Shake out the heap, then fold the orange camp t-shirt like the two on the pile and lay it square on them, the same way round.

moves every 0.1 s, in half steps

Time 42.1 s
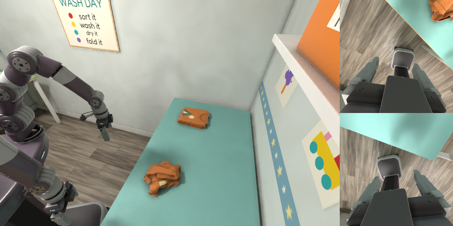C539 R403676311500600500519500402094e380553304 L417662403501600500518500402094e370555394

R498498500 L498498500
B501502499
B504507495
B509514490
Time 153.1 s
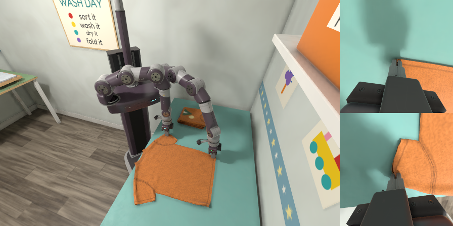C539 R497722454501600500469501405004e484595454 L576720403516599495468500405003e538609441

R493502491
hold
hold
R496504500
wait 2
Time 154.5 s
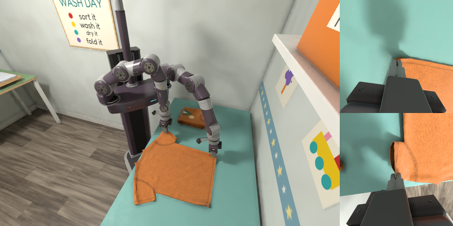C539 R494704446500600500469500405004e477579448 L575713401519598494469500405003e536604441

R478450443 L491480481499500497500
R477460440 L492482479498500496500
R477468437 L490484478
R475472432 L489486475499500497500
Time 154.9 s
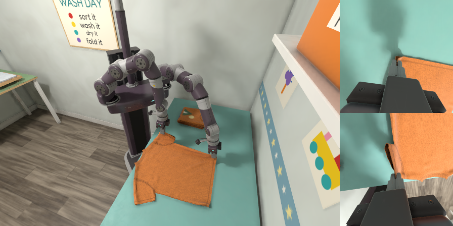C539 R490695434500600501469500405004e470571439 L573710396521597493469500405003e534602439

R475478429 L489490475499500497500
R473484428 L487492474499500497500
R473492428 L487496474498500496500
R473502428 L489498475
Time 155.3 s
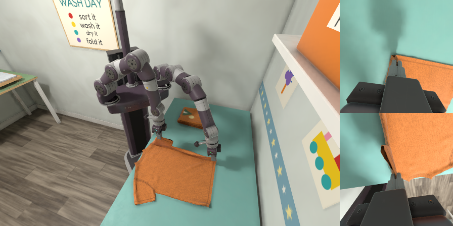C539 R485692419500600501469501405004e465568429 L571708391523597493469500405003e531604437

R473510428 L489500475499500497500
R474516426 L489502475499500497500
R475520429 L490506478498500496500
R476526435 L490506478498500496500
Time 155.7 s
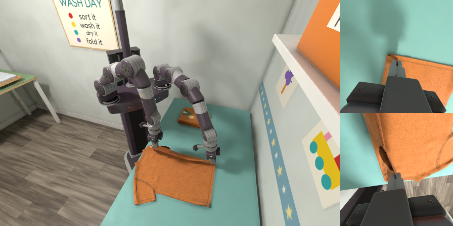C539 R480695404500600501469501405004e461572418 L570709385525597492469500405003e529607435

R476536439 L490510478
R476548442 L492514479499500497500
R481556449 L493518484498500496500
R487560460 L494520487498502496500
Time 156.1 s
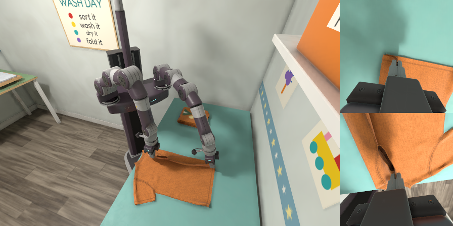C539 R476704392500600501469501405004e459581408 L568713381527596491470500405003e527613433

R489560472 L494520490498502496500
R491558481 L497518494498500496500
R494550487 L497516498
R497538494 L498510499499500497500
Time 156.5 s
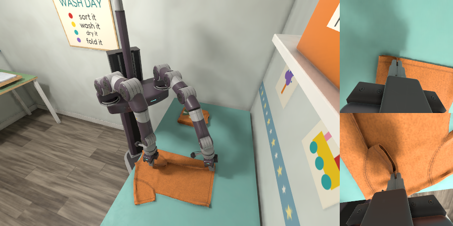C539 R475715387499600501469500405004e460592403 L568717379529595490469500405003e526618433

R499522497 L499506502
L499500502
hold
hold
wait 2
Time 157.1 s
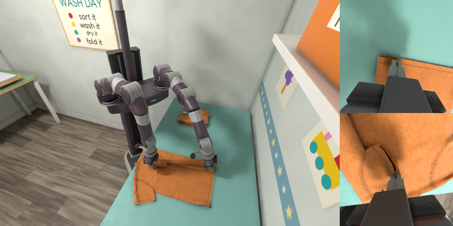C539 R475719387500600500468500405004e460595402 L567718379530595490469500405003e526619432

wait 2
R497498501 L497498498
R498498499498498499500 L496500495
R497498498 L497500494
R497498498500498500524 L496498495500500500525
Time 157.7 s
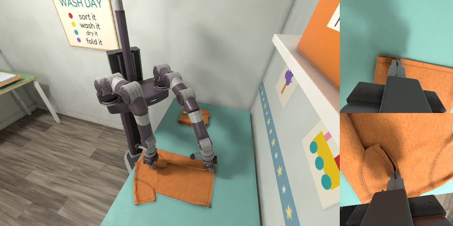C539 R474719386500600499469500405004e460595402 L567718378529595491469500405003e525621432

hold
L497498501
hold
hold
R498500499 L497498501
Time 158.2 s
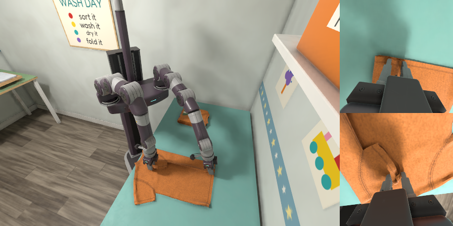C539 R474719386500600500470500405028e460595402 L567718377529595490469500405028e525621432

R498500496 L497498498
R493498484 L494498487
R490498473500500500504 L492496479500500500504
R487498467 L489496475
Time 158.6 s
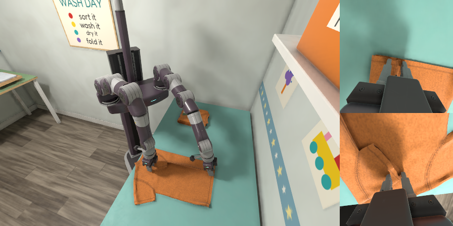C539 R473719383500600500470500405031e458595400 L566718374529595491469500405028e524624432

R488496470500500500505 L491494476500500500508
R491488476 L491490483
R495482485498500499507 L493482491498500499506
R499470495 L497470501
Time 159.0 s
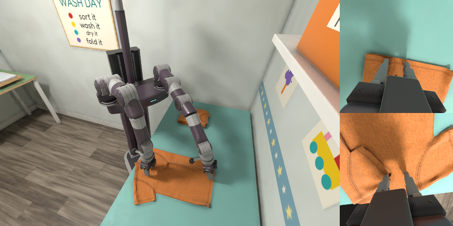C539 R472718377500600500470500405043e456594398 L565716370529595491469500405042e522628431

R502460504500502500506 L498460511498500496507
R509454512 L497454524499500495500
R516454516500500500503 L496454535499500495503
R518462517 L497462536499500495500
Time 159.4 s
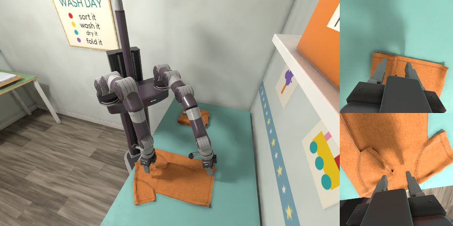C539 R473709379500600500469500405052e455587401 L564708374533594489469500405052e522612431

R514472515 L498472531
R507486509 L498484520
hold
hold
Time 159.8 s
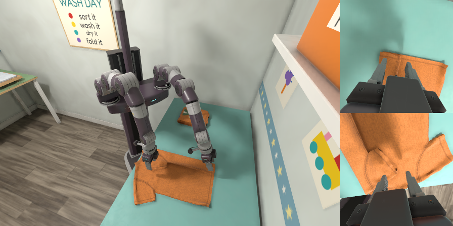C539 R476706381500600500469500405052e456584403 L564705378534593489469500405052e522605432

R499498502
B501499500
B505494500
B513485500
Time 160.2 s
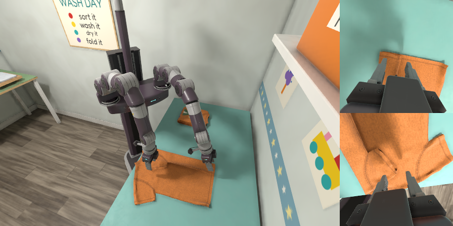C539 R475705380500600499469500405052e456584402 L564705377534593489469500405052e522605431

B524475500
B532466500
B538459500
B541455501
